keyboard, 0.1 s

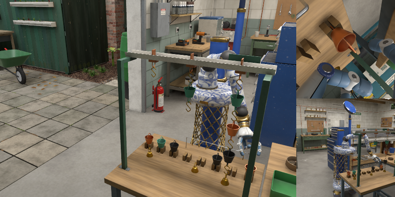R 555 782 1153, 0 70 -71, 1 -71 -70, 68, tips 0 29 102, 42 24 147, -43 24 147. Base. Camera 910, 0 37 93, 100 0 0

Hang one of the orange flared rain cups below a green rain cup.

> a1 f2 x1
